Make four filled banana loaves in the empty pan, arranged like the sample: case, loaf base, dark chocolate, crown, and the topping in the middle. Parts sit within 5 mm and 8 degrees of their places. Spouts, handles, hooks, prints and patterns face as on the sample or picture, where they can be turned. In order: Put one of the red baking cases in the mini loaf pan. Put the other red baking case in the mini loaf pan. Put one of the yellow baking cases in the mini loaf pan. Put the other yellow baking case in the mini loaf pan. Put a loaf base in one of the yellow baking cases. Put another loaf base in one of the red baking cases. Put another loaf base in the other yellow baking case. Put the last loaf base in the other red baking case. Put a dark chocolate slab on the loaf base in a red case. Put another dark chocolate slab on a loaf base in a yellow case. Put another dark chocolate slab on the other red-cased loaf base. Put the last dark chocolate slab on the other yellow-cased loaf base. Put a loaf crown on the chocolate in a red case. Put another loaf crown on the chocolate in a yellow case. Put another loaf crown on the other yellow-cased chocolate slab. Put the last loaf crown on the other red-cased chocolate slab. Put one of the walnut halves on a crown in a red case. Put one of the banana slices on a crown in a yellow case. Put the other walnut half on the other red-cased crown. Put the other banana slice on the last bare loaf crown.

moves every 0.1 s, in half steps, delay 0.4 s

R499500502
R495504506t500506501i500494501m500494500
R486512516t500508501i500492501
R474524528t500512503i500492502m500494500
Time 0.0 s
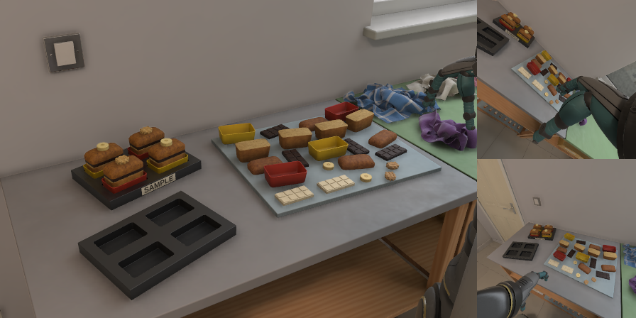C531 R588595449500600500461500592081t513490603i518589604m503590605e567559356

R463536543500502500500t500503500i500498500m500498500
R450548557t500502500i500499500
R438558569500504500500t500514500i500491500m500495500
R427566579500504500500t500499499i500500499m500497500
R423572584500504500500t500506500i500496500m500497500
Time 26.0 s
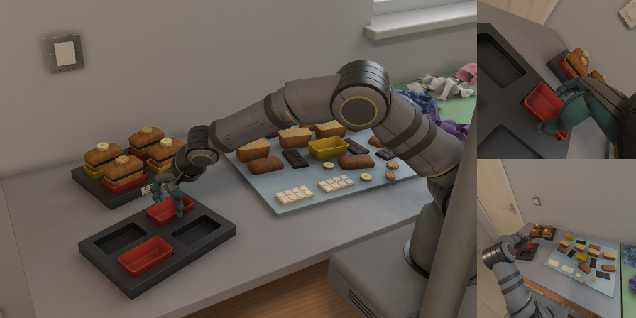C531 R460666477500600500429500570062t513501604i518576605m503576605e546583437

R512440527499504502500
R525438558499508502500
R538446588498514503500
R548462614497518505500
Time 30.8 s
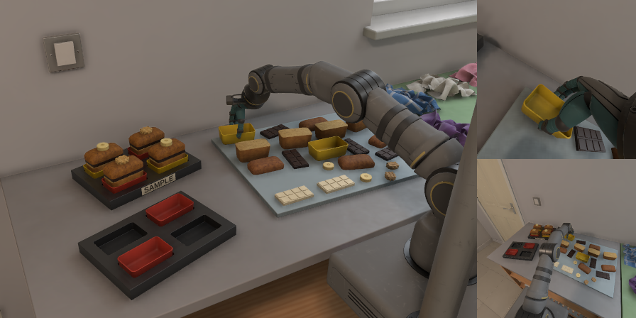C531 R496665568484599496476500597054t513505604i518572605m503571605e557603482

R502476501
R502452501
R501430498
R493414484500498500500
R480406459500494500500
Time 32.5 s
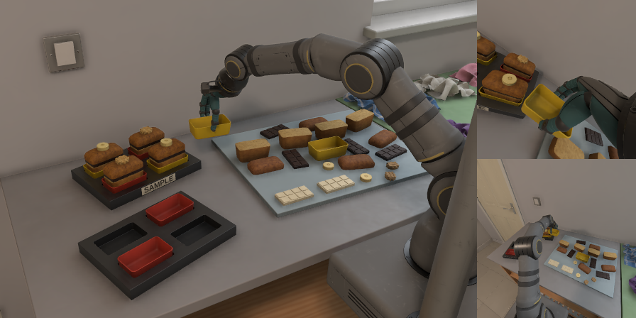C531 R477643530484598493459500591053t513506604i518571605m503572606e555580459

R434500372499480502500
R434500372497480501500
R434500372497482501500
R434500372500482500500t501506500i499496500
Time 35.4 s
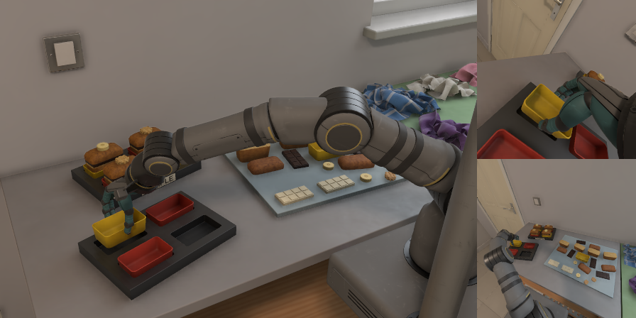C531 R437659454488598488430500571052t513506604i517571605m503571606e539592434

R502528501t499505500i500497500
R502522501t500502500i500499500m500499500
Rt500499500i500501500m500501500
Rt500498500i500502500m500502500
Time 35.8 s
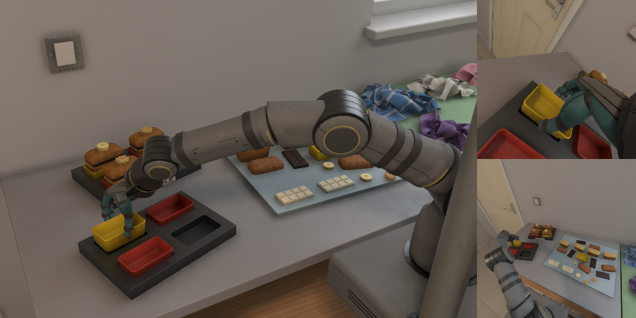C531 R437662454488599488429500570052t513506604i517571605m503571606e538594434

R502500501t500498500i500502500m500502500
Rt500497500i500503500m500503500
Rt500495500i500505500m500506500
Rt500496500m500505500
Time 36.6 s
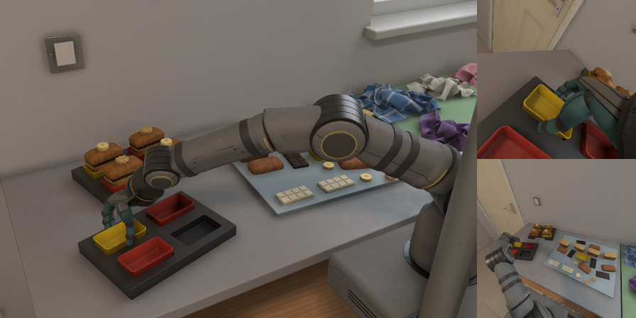C531 R437666454488599488429500570062t513502604i517576605m503576606e537595433

R522444517501502498500
R545440534
R571446553502504497500
R591460571502506497500
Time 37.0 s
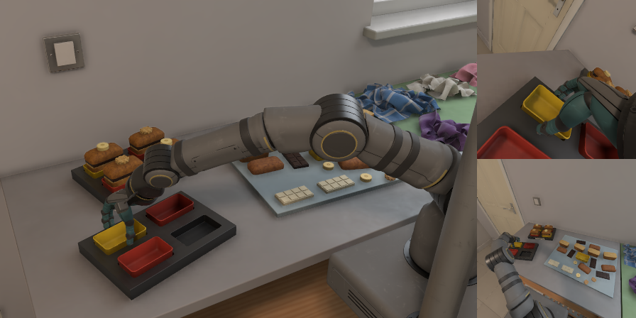C531 R437665454488599488429500570065t513500604i517578605m503578606e537595434

R605474582502508497500
R611484588502510497500
R616492588502510497500
R615496590503512495500
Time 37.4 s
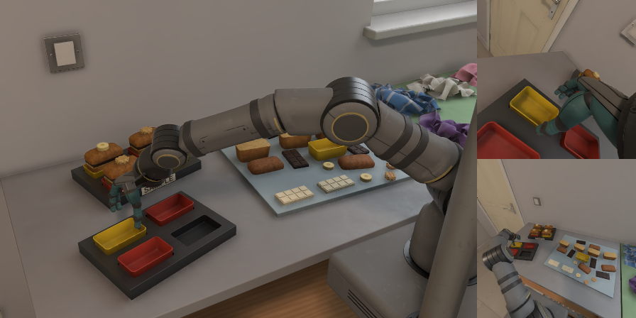C531 R444656460489599489430500571067t513499604i517579605m503579606e545583435

R616498588503512495500
R615498590503512495500
R616498588503512495500
R615500590503512495500
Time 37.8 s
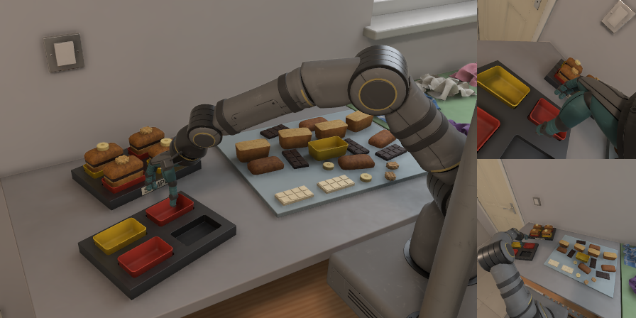C531 R460653472489599490433500575067t513499604i517579605m503579606e553575437

R615500590503512495500
R615500590503514495500
R615500590503514495500
R616500588503514495500
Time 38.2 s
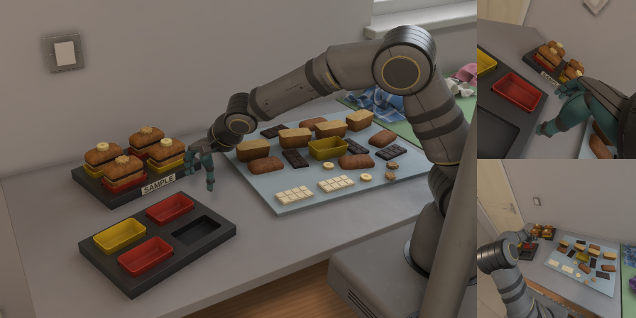C531 R481653488491599493439500579067t513499604i517579605m503579606e565567441

R616500588503512495500
R615498590503512495500
R615498590503512495500
R615500590503512495500
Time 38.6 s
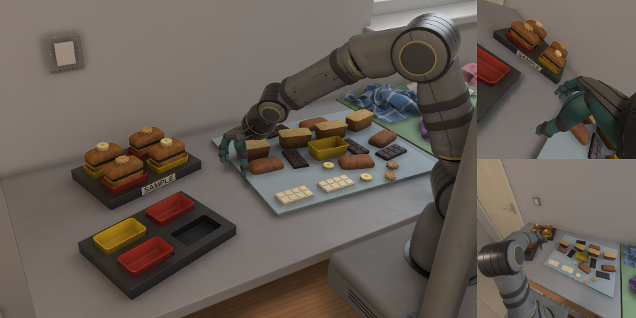C531 R497653501493600495444500583067t513499604i517579605m503579606e571565444

R615500590503512495500
R615500590503510495500
R615500590503510495500
R613502589502508497500
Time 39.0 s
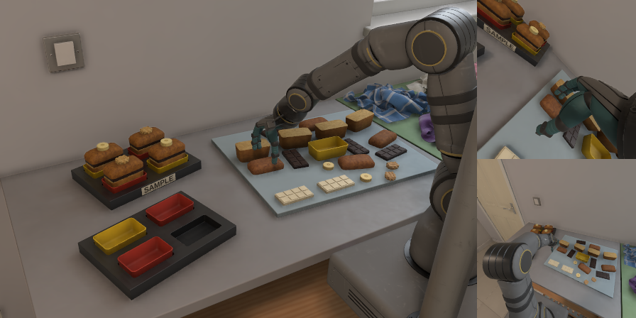C531 R516653515495600497450500587067t513499604i517579605m503579606e578563447

R611504585502508497500
R601508577502506497500
R588512568501506498500
R569516552501504498500
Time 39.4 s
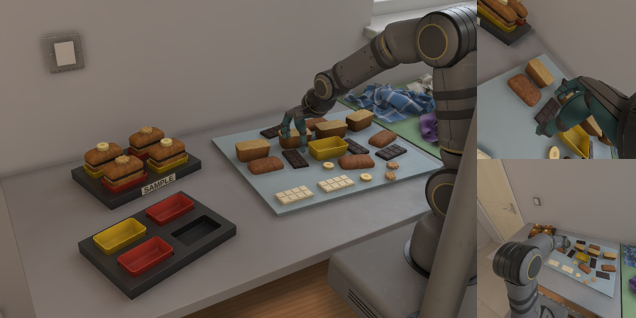C531 R537653532498600499456500590067t513499604i517579605m503579606e584563453

R547522535
R527520522
hold
hold
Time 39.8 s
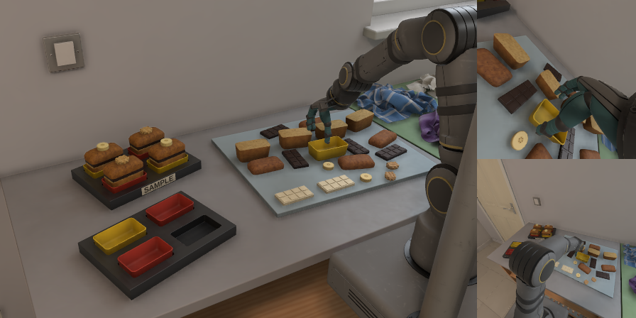C531 R553654544500600500460500592067t513499604i517579605m503579606e588565460

hold
hold
hold
R500500500
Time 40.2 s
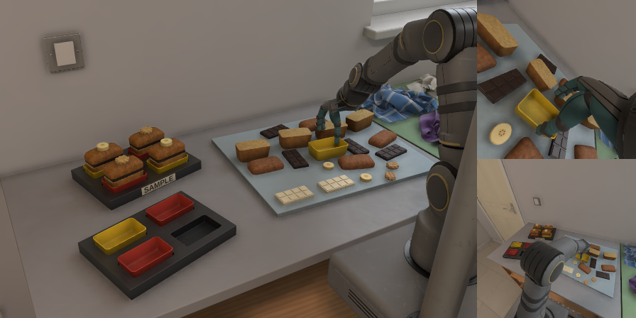C531 R558657548500600500460500592067t513499604i517579605m503579606e589566463

hold
R498502499
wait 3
R502514501
R502528501
R502538501
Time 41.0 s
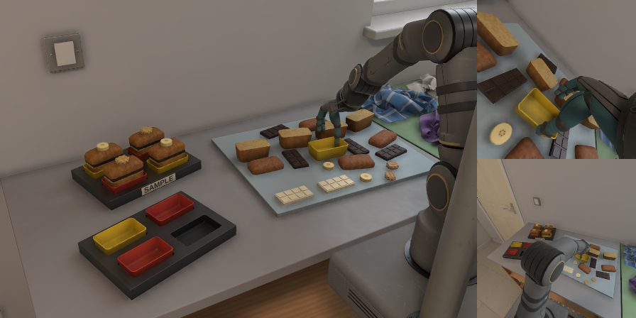C531 R557658547500600500460500592067t513499604i517579605m503579606e589566463

R500538500t500503500i500498500m500498500
R500528500t500505500i500496500m500495500
R500516500t500505500i500496500
R500508500t500505500i500496500m500495500
Rt500505500i500496500m500495500
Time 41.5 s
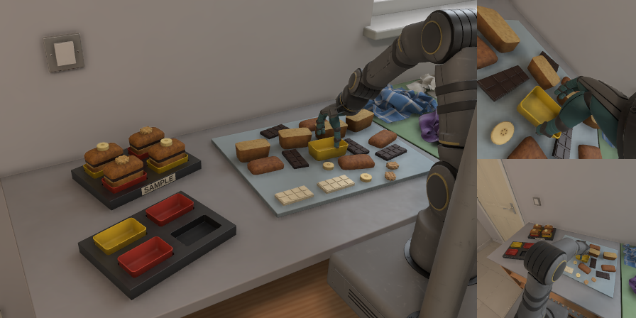C531 R558662548500600500460500592067t513499604i517579605m503579606e589568466

Rt500505500i500495500m500495500
Rt500505500m500495500
Rt500501500i501500500m500500499
Rt500506500i500498500m500499499
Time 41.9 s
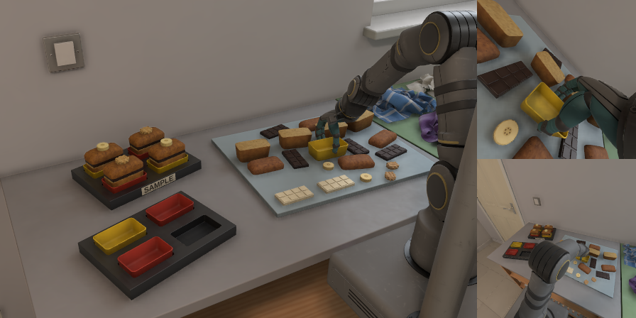C531 R557665547500600500460500592057t513505604i517574605m503574606e589568467

hold
Ri500497500m500498500
R501490503t500506500i500496500m500497500
R501476503
R500456500
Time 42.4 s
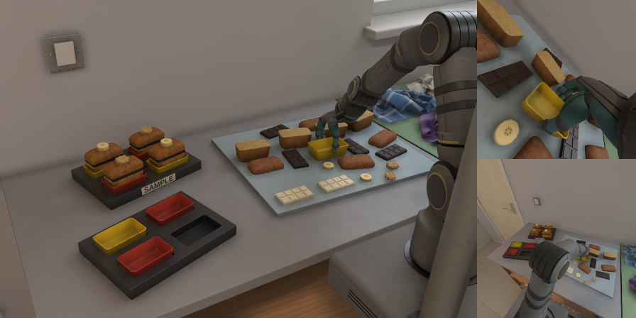C531 R557665547500600500460500592053t513507604i517572605m503572605e589568467

R500434500
R485426485500498500500
R459432459500496500500
R434450429500494500500
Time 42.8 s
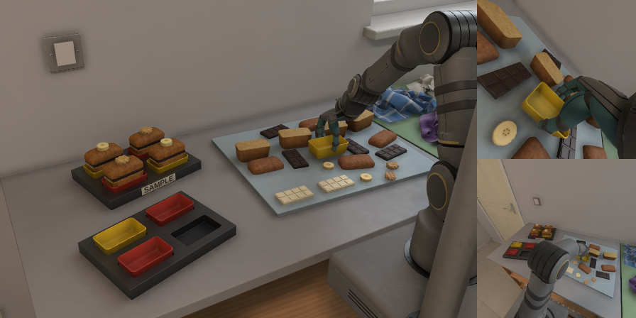C531 R557662547500600500460500592052t513507604i518572605m503572605e589568465

R415468411500492500500
R406484402500490500500
R404492398500488500500
R402496397500486500500
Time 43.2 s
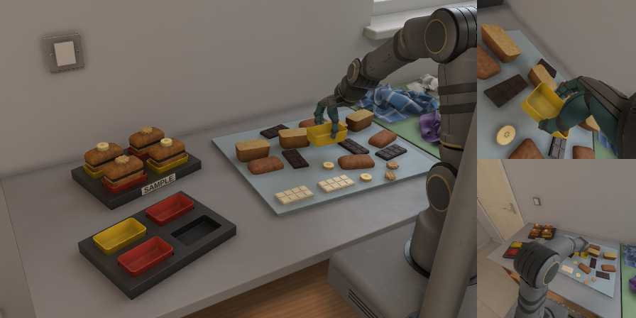C531 R552651542500600500459500591052t513507604i518572605m503572605e588564456

R402498397499486502500
R402500397497484501500
R402500397497484501500
R402500397498484499500
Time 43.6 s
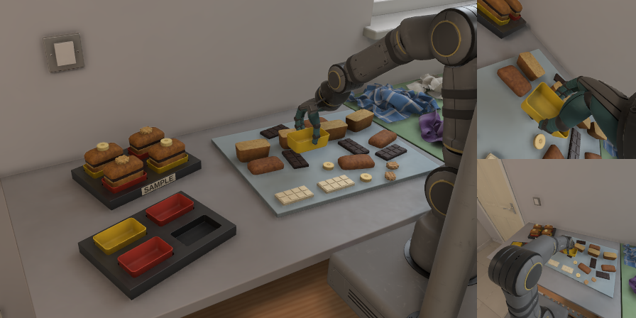C531 R537649526500600501453499588052t513507604i518572605m503572605e587561447

R402500397500484500500
R402500397500484500500
R402500397499484502500
R402500397499486502500
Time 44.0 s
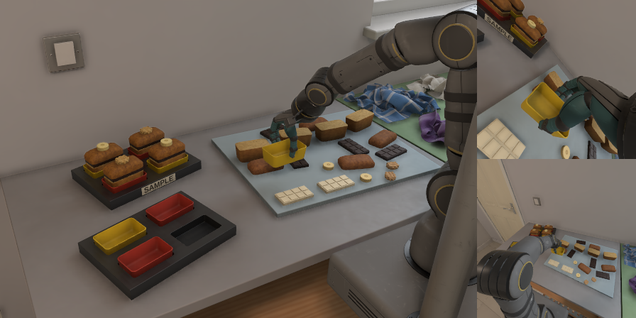C531 R523649511500600500446500584052t513507604i518572605m503572605e586561444

R402500397499486502500
R402500397499486502500
R404502398500486500500
R405508399500488500500
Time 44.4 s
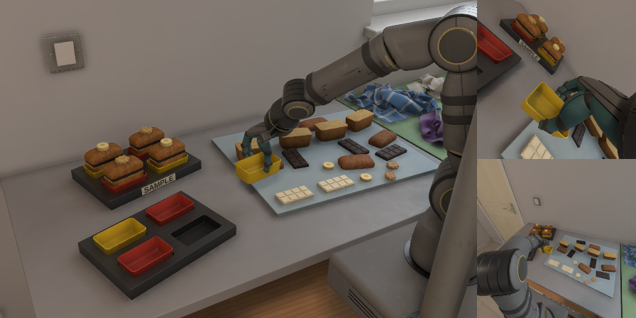C531 R506649494500600500439500579052t513507604i518572605m503572605e583561442

R408516403500490500500
R420526414499492502500
R437538433499494502500
R458544456
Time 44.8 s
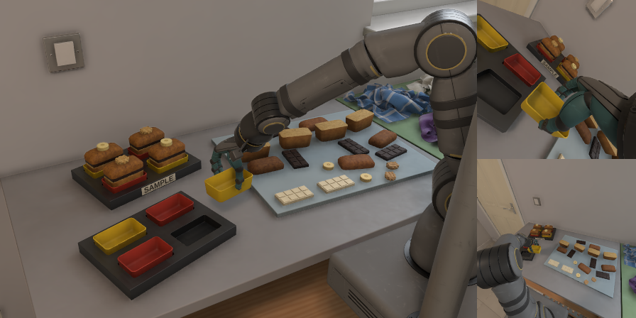C531 R490649477500600500433500574052t513507604i518572605m503572605e576563441

R479544477
R491534491
hold
R502508501
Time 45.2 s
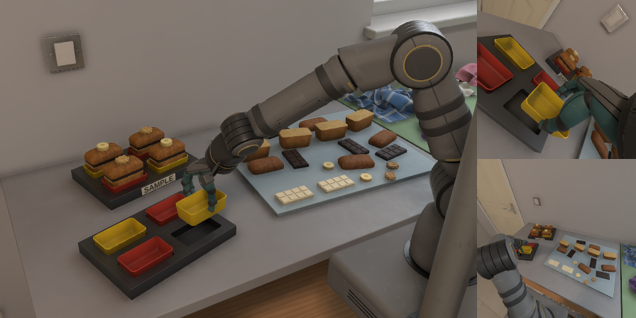C531 R477655463500600500430500571052t513507604i518572605m503572605e564568439

hold
hold
hold
hold
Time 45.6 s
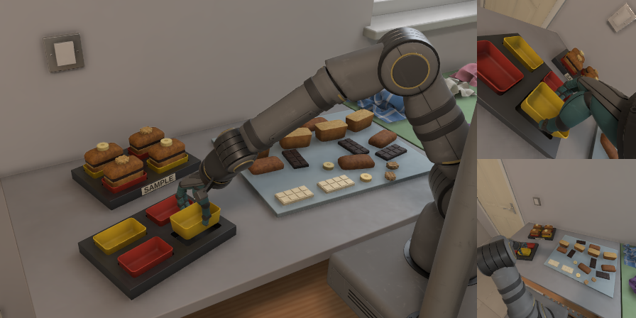C531 R475659461500600500429500571052t513507604i518572605m503572605e561569439

hold
R503498504
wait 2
R501502503
R501508503500498500500
R501518503
R501526503
R501532503
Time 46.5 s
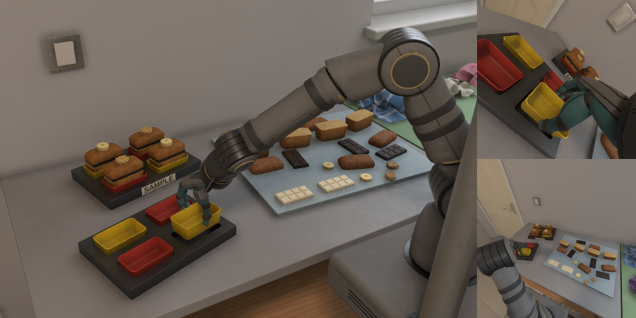C531 R476660461500600500429500571052t513507604i518572605m503572605e561569439

R502530501t500504500i500498500m500498500
R502522501t500501500i500499500m500499500
R502512501t500499500i500501500m500501500
Rt500499500
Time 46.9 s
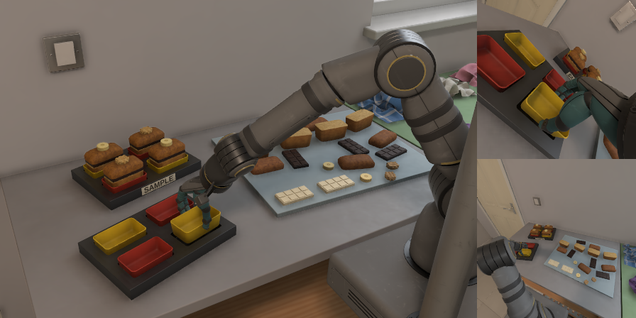C531 R475663462500600500429500570052t513507604i518572605m503572605e560571439

Rt500498500i500502500m500502500
Rt500498500i500503500m500503500
Rt500495500i500505500m500505500
hold
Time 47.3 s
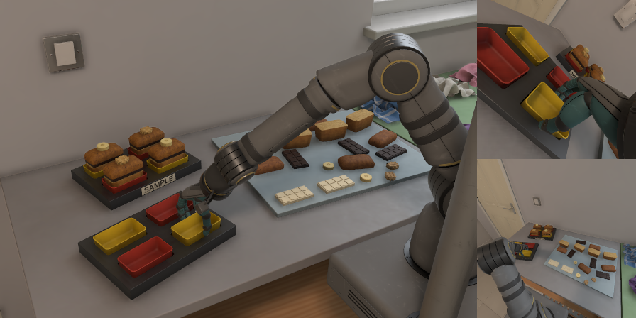C531 R475666462500600500429500570054t513505604i518572605m503572605e558571438

Rt500497500
R502490501
R502476501
R507456508t500502500i500499500
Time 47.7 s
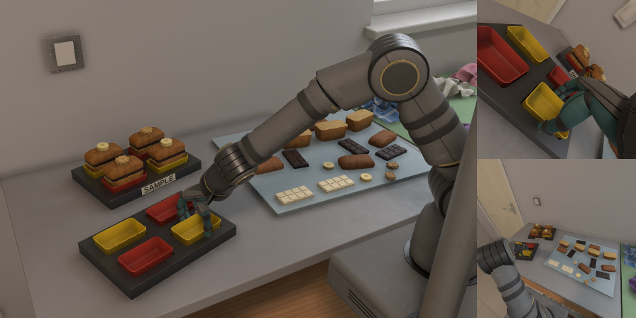C531 R475666461500600500429500570063t513502604i518577605m503577605e558572438

R516438520t500505500i500497500m500498500
R537432541t500502500i500498500
R559438567500502500500t500502500m500499500
R578452590t500506500i500496500m500497500
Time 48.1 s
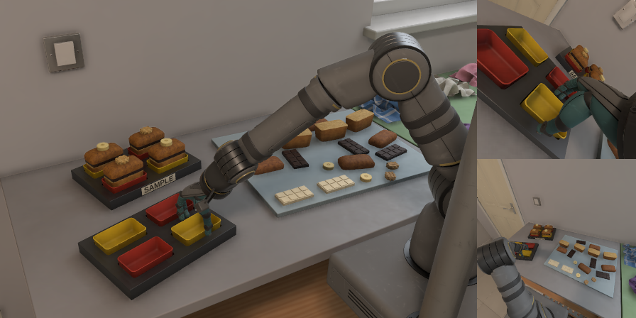C531 R476664462500600500429500570064t513501604i518578605m503578605e560570439

R591468604t500501500i500499500m500499500
R596482611500502500500t500505500i500497500m500498500
R600492613t500498500i500501500
R600496613i501500500
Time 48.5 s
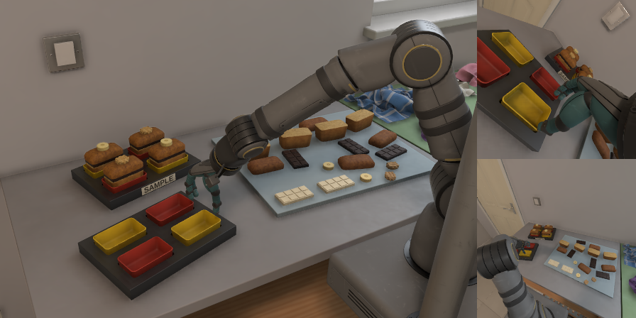C531 R483654470500600500429500571059t513504605i518575605m503576605e569565441

R600498613500504500500i500501500
R600498613
R601500614
R600500616501502498500
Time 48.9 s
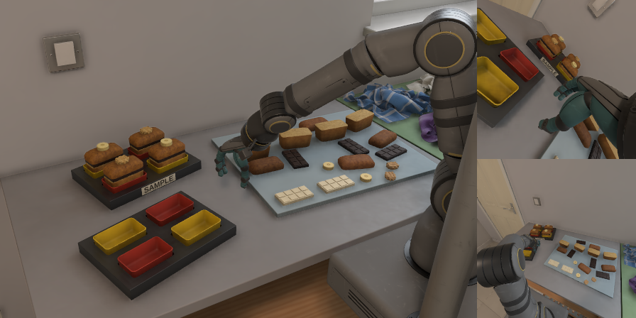C531 R497651486500600500430500571055t513507605i518573605m503574605e577563442

R600500616501502498500
R600498616
R601498614500502500500
R601498614500502500500
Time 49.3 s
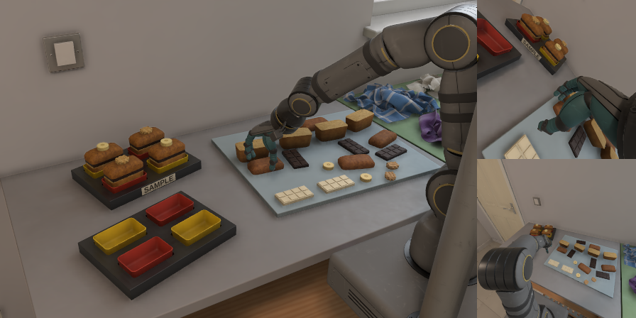C531 R515651507500600500431500572057t513505605i518574605m503574605e584562446

R600500613500502500500
R600500613500502500500
R600500613
R601500614502504501500
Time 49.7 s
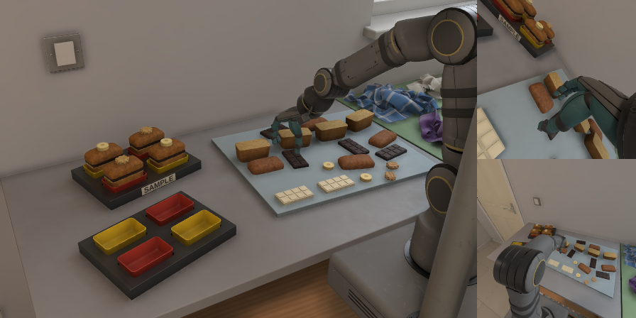C531 R531651525500600500432500573057t513505605i518574605m503574605e588563453

R600500613
R600500613
R600500613501502498500
R600500613501502498500
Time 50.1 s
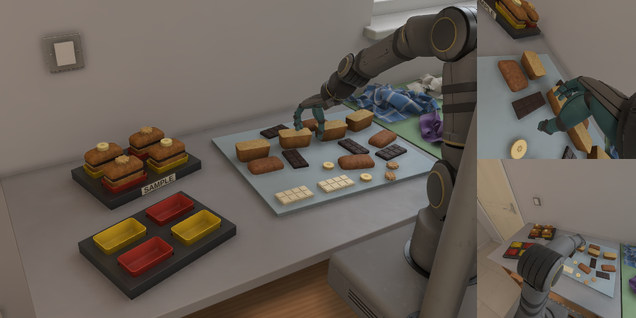C531 R547651543500600499433500574057t513505605i518574605m503574605e593566463

R600502613
R599502610500502500500
R597504609
R588508600
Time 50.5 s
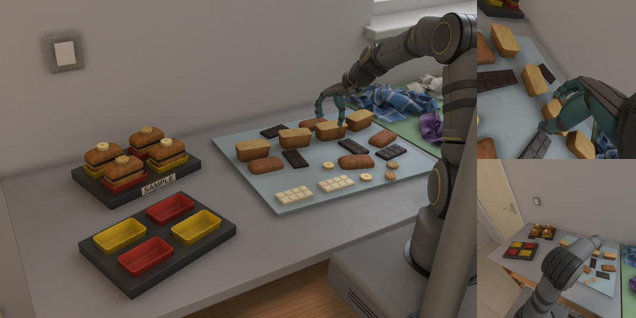C531 R563651562500600500434500575057t513505605i518574605m503574605e598573474

R577512587503502499500
R559516567
R539520545503502499500
R522520526
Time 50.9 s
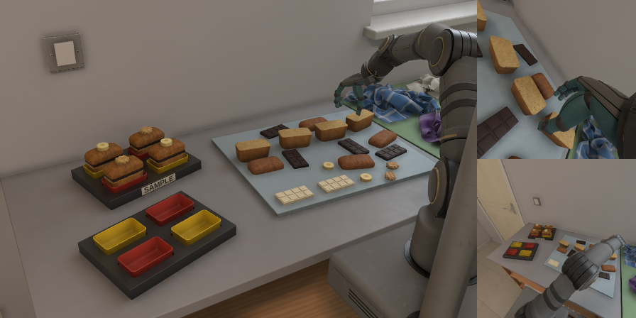C531 R579652580500600499434501575057t513505605i518574605m503574605e602586487

hold
hold
hold
hold
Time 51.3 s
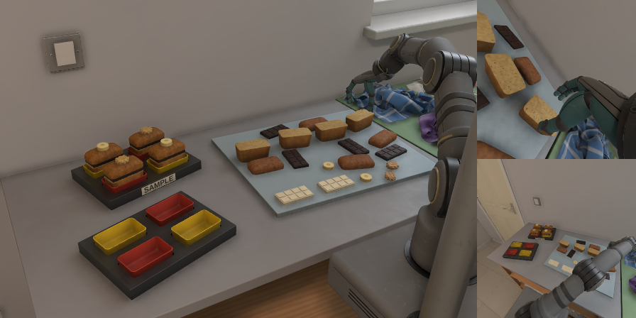C531 R586655588500600500435500576057t513505605i518574605m503574605e604596493

hold
hold
hold
R498500499
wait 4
R500514500
R501528498
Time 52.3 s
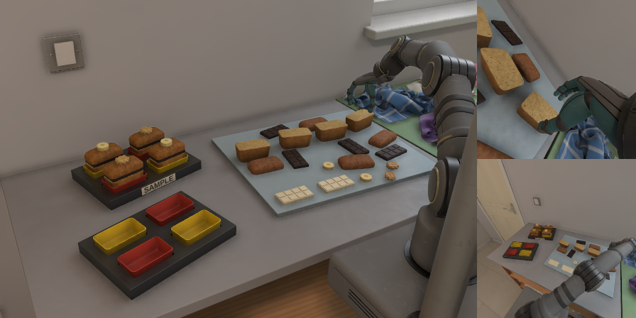C531 R587656589500600500435500576057t513505605i518574605m503574605e604598494

R501538498
R500538500t500503500i500498500m500497500
R500528500t500505500i500495500m500495500
R500518500m500495500
Rt500505500i500495500m500495500
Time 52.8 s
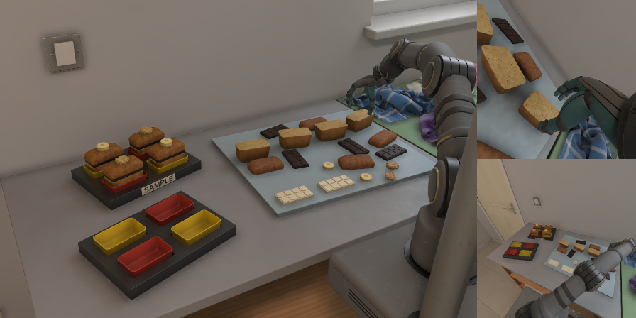C531 R587659589500600500435500576057t513505605i518574605m503574605e604599494

Rt500504500i500495500m500495500
Rt500504500i500495500m500495500
Rt499500500i500495500m500495500
Rt500502500i500499500m500499500
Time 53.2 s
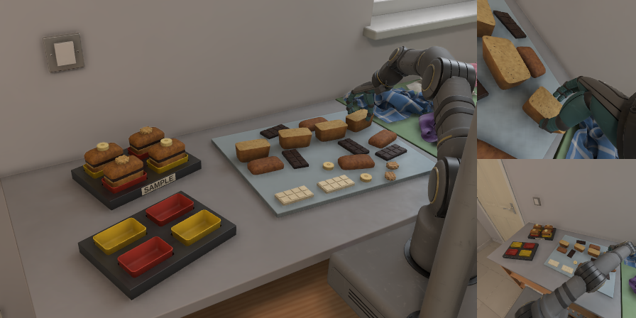C531 R587663589500600500435500576048t513509605i518570605m503570605e605600494

Rt500507499i500497499m500499499
Rt501509499
Rt500510499i500496499m500498499
R500490500i500495500m500497500
R500476500t500507500m500496500
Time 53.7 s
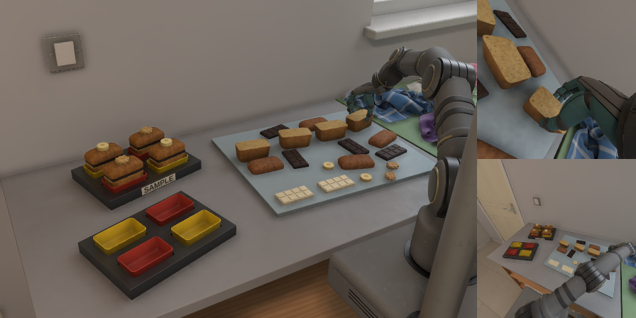C531 R587663589500600500435500576043t513510605i518566606m503566606e605600494

R500454500i500494500
R498432499
R484424484
R461430455t501508499i500495499m500496499
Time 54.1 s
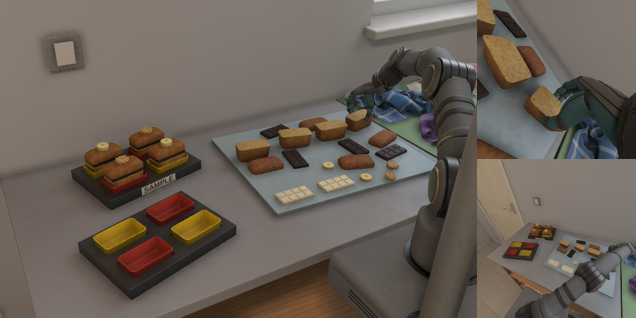C531 R587663589500600500435500576040t513513604i518566605m503566605e605600494

R435448424
R419468404
R410482395500498500500
R407492391
